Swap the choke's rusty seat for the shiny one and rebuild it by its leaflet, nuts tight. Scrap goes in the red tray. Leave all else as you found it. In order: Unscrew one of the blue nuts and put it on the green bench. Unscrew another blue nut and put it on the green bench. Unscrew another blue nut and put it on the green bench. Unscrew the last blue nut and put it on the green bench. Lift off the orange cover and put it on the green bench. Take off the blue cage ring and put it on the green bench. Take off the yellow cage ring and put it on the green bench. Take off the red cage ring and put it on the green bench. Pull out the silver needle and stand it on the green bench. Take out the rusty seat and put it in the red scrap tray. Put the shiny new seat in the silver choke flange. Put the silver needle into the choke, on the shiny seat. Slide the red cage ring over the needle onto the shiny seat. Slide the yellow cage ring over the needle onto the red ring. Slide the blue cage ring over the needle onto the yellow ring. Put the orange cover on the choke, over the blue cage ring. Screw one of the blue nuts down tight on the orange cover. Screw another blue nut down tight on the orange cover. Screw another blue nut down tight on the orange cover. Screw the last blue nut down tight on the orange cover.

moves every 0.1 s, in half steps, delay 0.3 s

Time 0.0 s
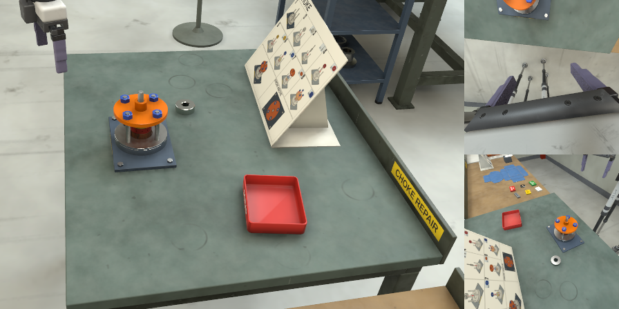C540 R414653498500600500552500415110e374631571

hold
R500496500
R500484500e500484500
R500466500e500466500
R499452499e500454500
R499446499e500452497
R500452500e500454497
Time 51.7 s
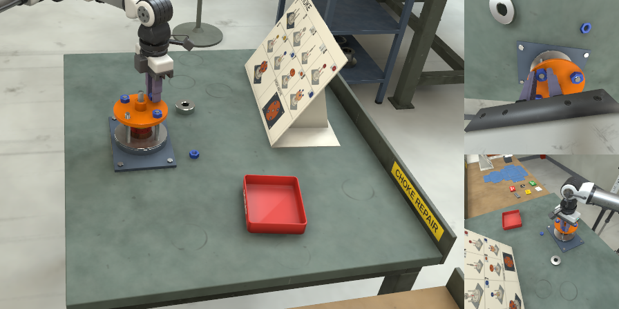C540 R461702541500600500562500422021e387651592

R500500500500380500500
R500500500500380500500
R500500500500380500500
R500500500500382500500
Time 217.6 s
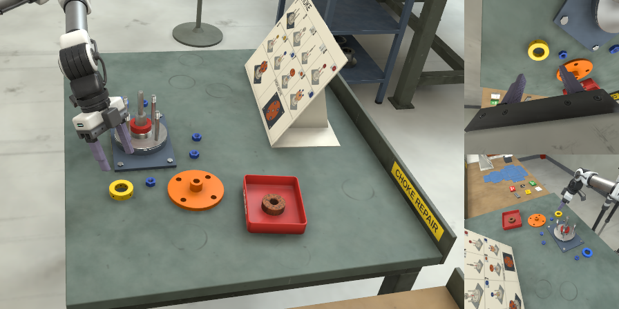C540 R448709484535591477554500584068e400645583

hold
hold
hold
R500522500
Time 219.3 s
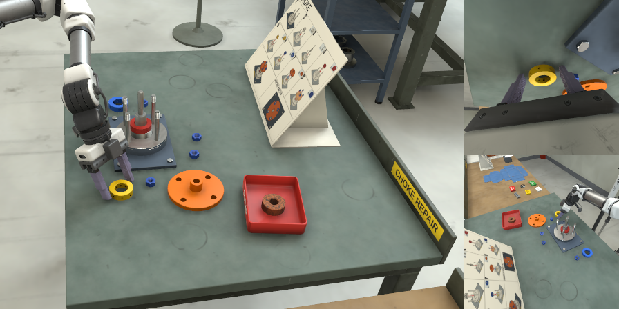C540 R448728483535591477554500584068e401657582

R500500500500500500460
R500500500500500500490
R500500500500500500490
R500500500500500500490
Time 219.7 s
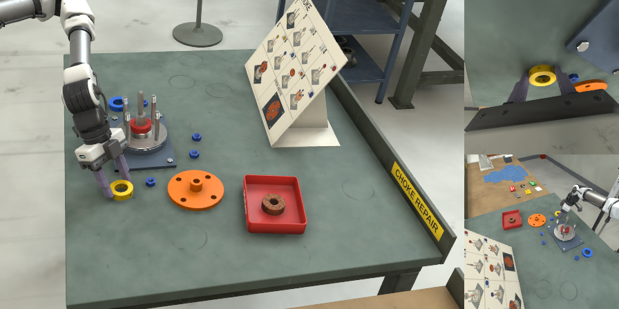C540 R448728483535591477554500584052e401657582

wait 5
R500476500
R501448501
R501416507
R501396513
R502388526
R505390538
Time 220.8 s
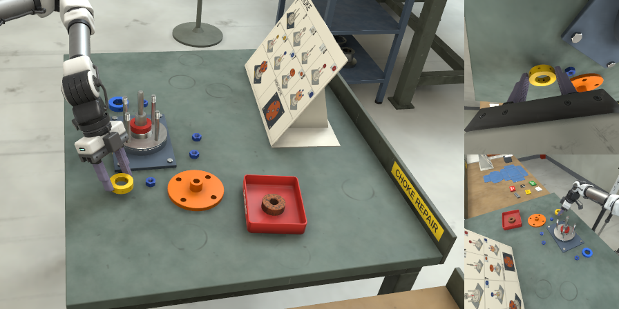C540 R448718484535591477554500584052e400651583

R508400556
R510412573
R512430592
R514448604
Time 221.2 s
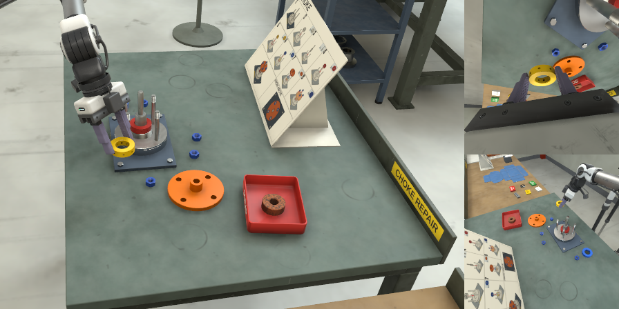C540 R449698490535591477555500584052e394641586

R514470610
R513486608
R510498597501498499500e441532524
R509504578e454528518
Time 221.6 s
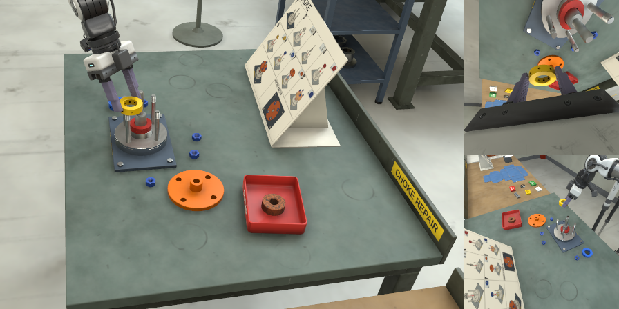C540 R451684513535591476555501584052e374639597

R506512551
R503516530
R501512513
hold
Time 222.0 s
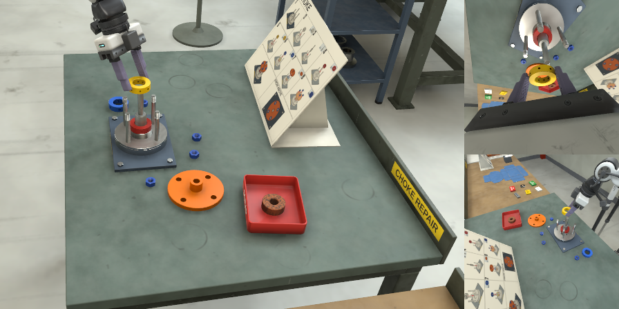C540 R453684528536591477554500584052e365644600

hold
R500498500
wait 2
R500520500
R499544501
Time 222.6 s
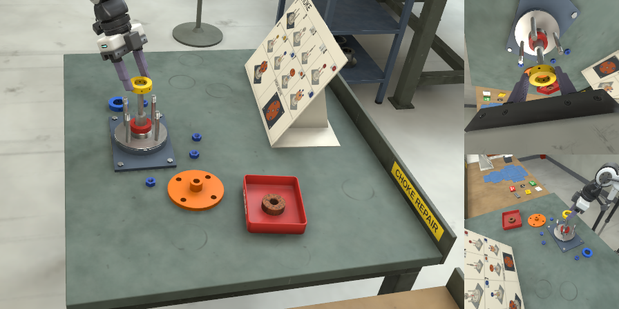C540 R453686531536591477554500584052e363646601

R499562501
R500568500
R499570499
R499566499
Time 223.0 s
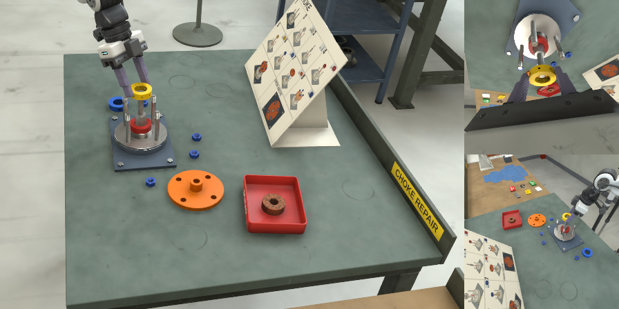C540 R453694531536591477554500584052e362649602

R500552500
R500536500
R499526499
R499518499
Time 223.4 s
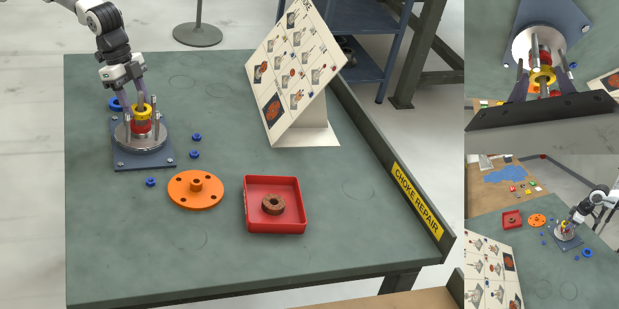C540 R454708531536591477554500584052e362656602

R499510501
hold
hold
hold
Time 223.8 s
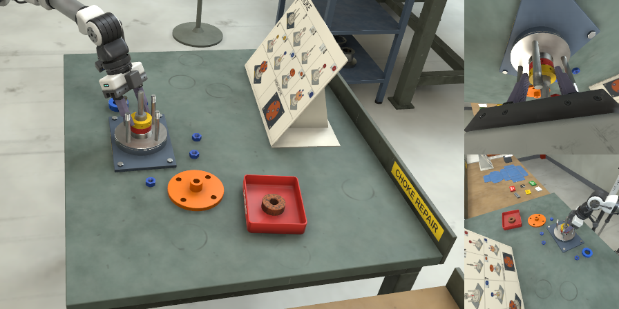C540 R453712531536590477554500584052e362658602

R500500500500500500500
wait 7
R500500500500500500510
R500500500500500500507
hold
hold
hold
hold
hold
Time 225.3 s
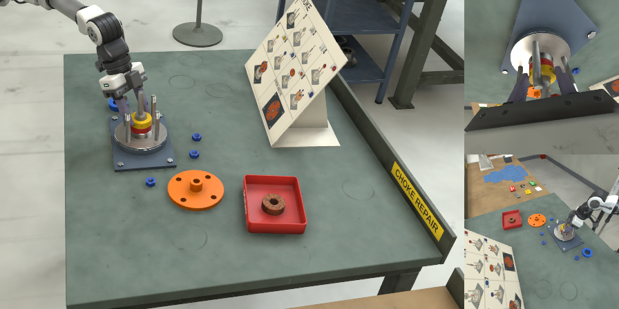C540 R453712531536591477554500584062e362658602

hold
R500476500
R500450500
R500428500
R497418506500502500509
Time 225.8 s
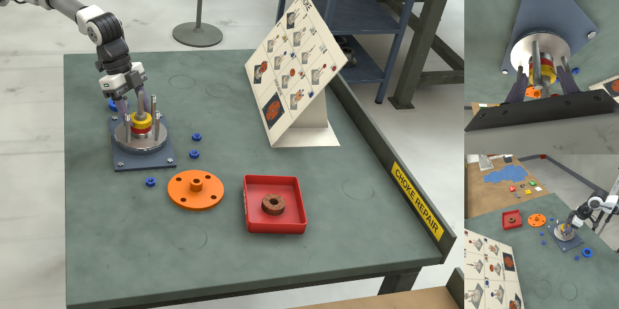C540 R453712531536591477554500584059e362658602

R486416526
R474426554500500500500
R460456580
R449490598
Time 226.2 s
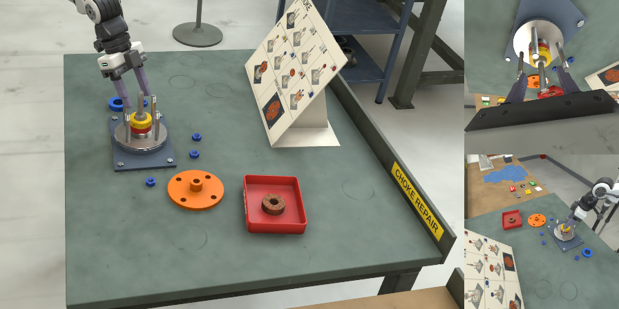C540 R452694533536591477555500584059e359649602

R445518605
R448536603
R452560590
R462578573
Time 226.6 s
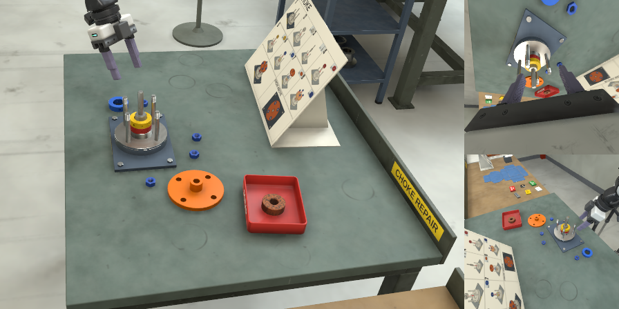C540 R442690552536590477554500584068e340652604

R474584548
R486578529
R494562514
R497542506e499526496
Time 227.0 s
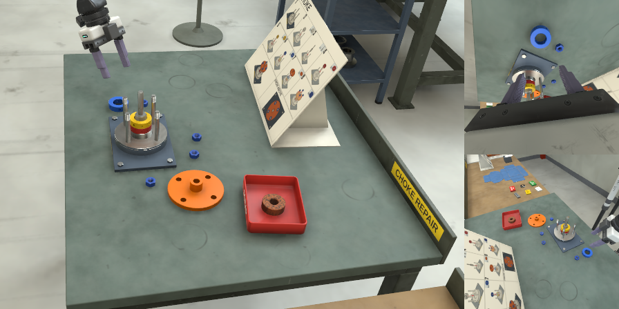C540 R434704568536590476554501584068e325662602

R500520500
hold
hold
R500500500
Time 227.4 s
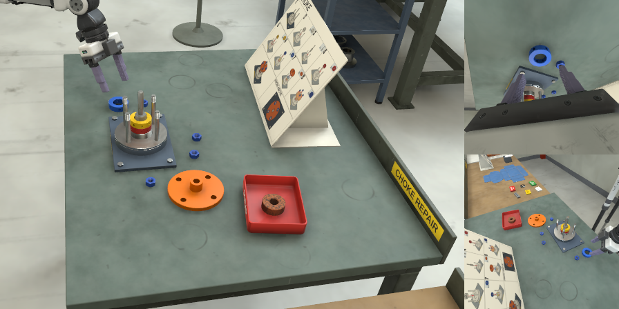C540 R433714570536590476554500584068e324668601

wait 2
R501522499
R501544499
R501554499
R500552500
R499542499
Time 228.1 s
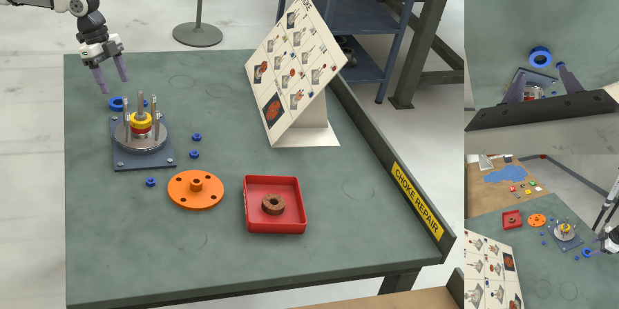C540 R433716570536591477554500584068e324669601

R500530500
R501514501
hold
hold
